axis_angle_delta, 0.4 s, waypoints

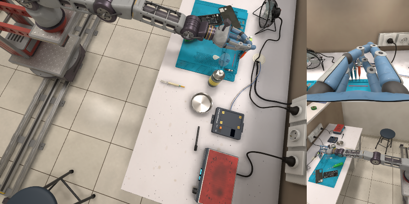R 1374 -2 151, 100 0 -3, 0 -100 -1, 0, tips 18 24 138, 18 31 157, -18 9 155, -18 -9 155. Base. Camera 1138 -539 773, -11 27 -96, 96 29 -3

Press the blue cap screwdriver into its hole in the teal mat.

position: 0.0 0.1 -0.2; rotation: -0.03 -1.00 0.03 0.1; thumb: 0.0 0.9 -0.9; index: 0.0 -1.4 0.0; middle: 0.0 0.0 0.1; ring: 0.0 0.0 0.0
